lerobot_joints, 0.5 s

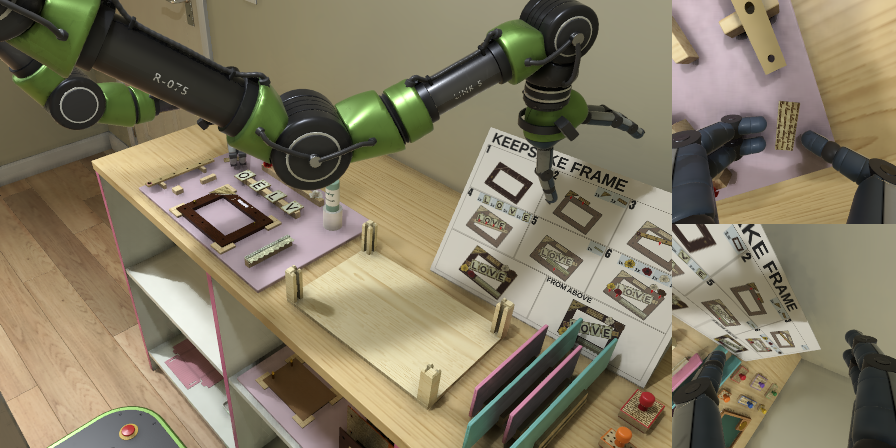R joints 30 48 68 0 -112 0, 721 -590 328, 61 -35 -71, 61 -36 71, 126, tips 0 -75 146, 12 74 147, -12 74 147. L joints -5 23 61 -38 -69 -106, 636 240 12, 1 0 -100, 50 87 0, 33, tips 0 26 129, 12 -25 131, -12 -25 131. Torso joints 716. Base. Camera -78 -876 769, 56 58 -60, 73 -69 1
{"right_j1.pos": 30.0, "right_j2.pos": 48.3, "right_j3.pos": 68.4, "right_j4.pos": 0.0, "right_j5.pos": -111.7, "right_j6.pos": 0.2, "right_grip.pos": 100, "right_thumb_x.pos": 0.0, "right_thumb_y.pos": -74.9, "right_thumb_z.pos": 145.6, "right_index_x.pos": 11.5, "right_index_y.pos": 73.7, "right_index_z.pos": 146.7, "right_middle_x.pos": -11.5, "right_middle_y.pos": 73.7, "right_middle_z.pos": 146.7, "left_j1.pos": -4.6, "left_j2.pos": 23.0, "left_j3.pos": 61.2, "left_j4.pos": -38.4, "left_j5.pos": -69.1, "left_j6.pos": -105.8, "left_grip.pos": 26, "left_thumb_x.pos": 0.0, "left_thumb_y.pos": 25.5, "left_thumb_z.pos": 129.1, "left_index_x.pos": 11.5, "left_index_y.pos": -24.8, "left_index_z.pos": 130.9, "left_middle_x.pos": -11.5, "left_middle_y.pos": -25.0, "left_middle_z.pos": 130.9, "t1.pos": 716.4, "forward.pos": 0.0, "left.pos": 0.0, "turn_left.pos": 0.0}

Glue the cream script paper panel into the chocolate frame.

{"right_j1.pos": 29.9, "right_j2.pos": 48.4, "right_j3.pos": 68.3, "right_j4.pos": 0.0, "right_j5.pos": -111.6, "right_j6.pos": 0.2, "right_grip.pos": 100, "right_thumb_x.pos": 0.0, "right_thumb_y.pos": -74.8, "right_thumb_z.pos": 145.6, "right_index_x.pos": 11.5, "right_index_y.pos": 73.6, "right_index_z.pos": 146.8, "right_middle_x.pos": -11.5, "right_middle_y.pos": 73.6, "right_middle_z.pos": 146.8, "left_j1.pos": -4.5, "left_j2.pos": 23.1, "left_j3.pos": 60.7, "left_j4.pos": -38.4, "left_j5.pos": -68.8, "left_j6.pos": -105.6, "left_grip.pos": 19, "left_thumb_x.pos": 0.0, "left_thumb_y.pos": 21.9, "left_thumb_z.pos": 129.9, "left_index_x.pos": 11.5, "left_index_y.pos": -19.8, "left_index_z.pos": 130.9, "left_middle_x.pos": -11.5, "left_middle_y.pos": -20.0, "left_middle_z.pos": 130.9, "t1.pos": 716.2, "forward.pos": 0.0, "left.pos": 0.2, "turn_left.pos": 0.0}
